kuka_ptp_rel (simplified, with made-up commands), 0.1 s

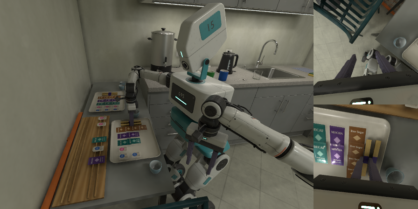R joints 88 65 -90 130 -92 89 -100, 344 -250 23, 0 0 -100, -25 -97 0, 19. L joints 123 82 -91 137 -63 107 -89, 263 308 167, 0 0 -100, 51 -86 0, 70. Torso joints 231. Base. Camera 616 592 650, -42 -77 -48, -89 46 5

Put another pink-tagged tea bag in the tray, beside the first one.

R: PTP_REL {A1 0.56, A2 0.01, A3 0.45, A4 -0.05, A5 0.79, A6 0.58, A7 -0.08}
R: GRIP(31.5)
